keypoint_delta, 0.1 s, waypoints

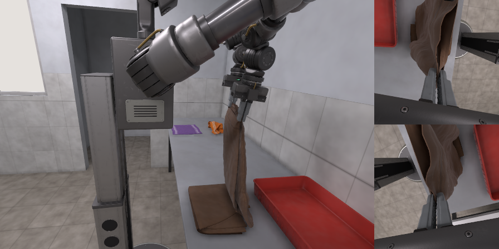R 205 165 627, -12 99 8, 99 12 2, 4. L 203 145 776, -12 99 -9, -99 -12 0, 5. Base. Camera 638, 1 30 95, 100 -4 0

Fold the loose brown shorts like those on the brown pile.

R498482500538505500529499499 L498481500539506501529499502 B500500500
